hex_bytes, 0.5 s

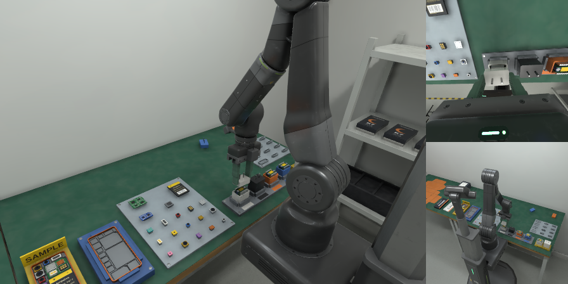R 131 538 737, 2 99 -15, 74 9 67, 51. Base. Camera 643, 3 48 87, 100 -6 0

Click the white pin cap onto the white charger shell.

7E781387B80280181CA0C800800800
